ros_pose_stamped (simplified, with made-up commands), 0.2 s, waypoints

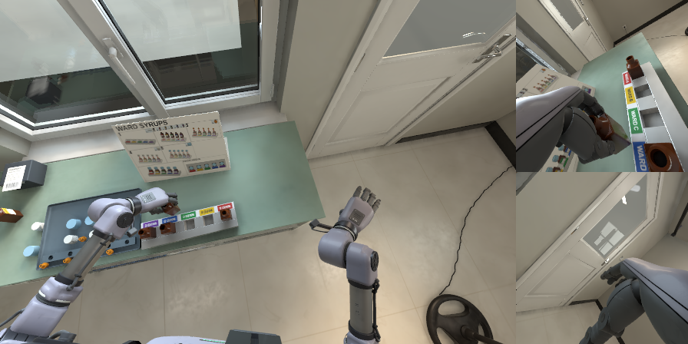R 390 -303 244, 37 -38 -85, 75 -42 52, 96, tips 15 -12 123, 26 105 124, 5 106 125, -16 106 122, -40 102 103. L 334 380 134, 0 1 -100, -70 71 1, 36, tips 15 -21 124, 23 -73 125, 5 -72 125, -12 -43 55, -28 -40 51. Base. Camera 216 6 916, 36 4 -93, 10 -99 0
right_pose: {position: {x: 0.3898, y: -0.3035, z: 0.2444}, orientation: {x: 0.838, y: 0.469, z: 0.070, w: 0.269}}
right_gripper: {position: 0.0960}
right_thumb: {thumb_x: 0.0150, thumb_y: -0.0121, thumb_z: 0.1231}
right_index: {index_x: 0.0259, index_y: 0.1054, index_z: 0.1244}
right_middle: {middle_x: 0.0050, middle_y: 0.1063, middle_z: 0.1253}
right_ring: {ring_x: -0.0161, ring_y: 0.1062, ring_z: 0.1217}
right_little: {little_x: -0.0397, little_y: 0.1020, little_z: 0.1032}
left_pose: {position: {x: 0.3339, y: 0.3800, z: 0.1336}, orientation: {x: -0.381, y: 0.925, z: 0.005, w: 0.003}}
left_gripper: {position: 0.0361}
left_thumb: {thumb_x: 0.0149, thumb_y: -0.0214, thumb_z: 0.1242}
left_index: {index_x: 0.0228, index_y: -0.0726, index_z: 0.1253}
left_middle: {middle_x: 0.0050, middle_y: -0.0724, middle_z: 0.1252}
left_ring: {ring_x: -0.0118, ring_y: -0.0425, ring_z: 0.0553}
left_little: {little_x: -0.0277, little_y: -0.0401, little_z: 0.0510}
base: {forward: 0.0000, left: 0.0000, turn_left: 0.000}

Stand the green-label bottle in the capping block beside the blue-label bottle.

right_pose: {position: {x: 0.3898, y: -0.3039, z: 0.2444}, orientation: {x: 0.838, y: 0.469, z: 0.070, w: 0.268}}
right_thumb: {thumb_x: 0.0150, thumb_y: -0.0120, thumb_z: 0.1231}
left_pose: {position: {x: 0.3311, y: 0.3500, z: 0.1366}, orientation: {x: -0.228, y: 0.974, z: 0.001, w: 0.002}}
left_gripper: {position: 0.0214}
left_thumb: {thumb_x: 0.0178, thumb_y: -0.0497, thumb_z: 0.1154}
left_index: {index_x: 0.0218, index_y: -0.0575, index_z: 0.1215}
left_middle: {middle_x: 0.0050, middle_y: -0.0575, middle_z: 0.1202}
left_ring: {ring_x: -0.0116, ring_y: -0.0422, ring_z: 0.0555}
left_little: {little_x: -0.0273, little_y: -0.0394, little_z: 0.0518}
base: {forward: 0.0001, left: 0.0001, turn_left: 0.000}
